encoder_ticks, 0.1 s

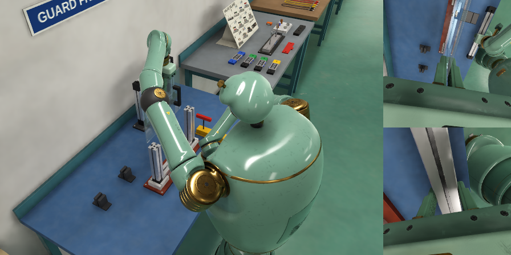R joints 77 25 -116 109 -142 78 -33, 333 -96 28, -1 -1 -100, -96 -27 1, 40. L joints 122 -8 -101 40 -106 125 112, 541 -27 461, 1 0 -100, -96 -29 0, 5. Torso joints 357. Base. Camera -330 645 1201, 54 -52 -66, -70 -72 -1
2922,2338,728,3291,437,2933,1667,40,3435,1952,901,2504,840,3465,3322,5,357,0,0,2048

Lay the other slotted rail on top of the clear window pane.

2935,2340,732,3307,443,2944,1669,7,3439,1911,909,2483,843,3467,3343,0,357,0,0,2048
